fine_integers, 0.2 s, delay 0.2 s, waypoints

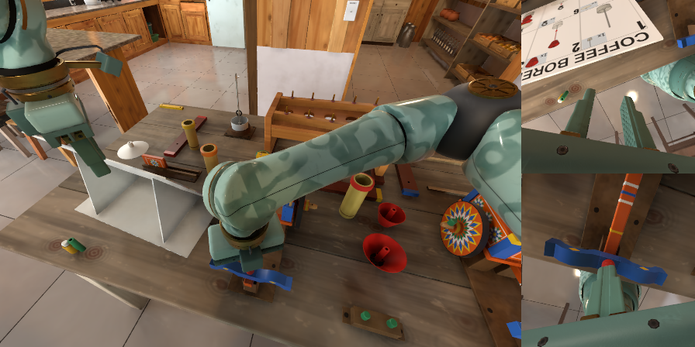R 330 22 143, 1 -1 -100, 25 -97 1, 0. L 429 273 313, 0 0 -100, -79 -61 0, 32. Base. Head 0 45. Camera 166 0 549, 71 0 -71, 0 -100 0
33030,2210,14337,31091,3963,70,0,42920,27280,31339,-28163,13827,-9,3229,0,0,0,8,7860

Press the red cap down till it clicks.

32987,2196,13825,31097,3963,-52,0,42957,27272,31292,-28164,13827,-8,3229,-5,-3,6,2,7860
